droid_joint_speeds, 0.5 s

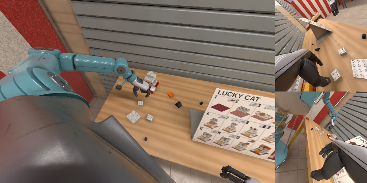R joints 3 57 -14 118 91 -62 -59, 343 -230 80, 3 17 -98, 17 97 17, 60, tips 15 10 125, 21 84 126, 4 85 125. L joints 23 76 -38 120 76 -42 -17, 393 288 92, 0 0 -100, -63 78 0, 29, tips 15 -16 124, 15 -76 126, 6 -44 74. Torso joints 299. Base. Head 45 52. Camera 124 53 587, 43 43 -79, 71 -71 0

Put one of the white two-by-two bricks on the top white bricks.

[0.00, 0.00, 0.00, 0.00, 0.00, 0.00, 0.00, 0.38, 0.000, 0.000, 0.000, 0.000, 0.000, 0.000, 0.000, 0.000, 0.000, -0.08, -0.05, -0.06, -0.04, -0.08, 0.09, -0.05, 0.70, 0.000, 0.000, 0.000, 0.000, 0.000, 0.000, 0.000, 0.000, 0.000, 0.000, 0.000, 0.000, 0.000, 0.00, 0.00]
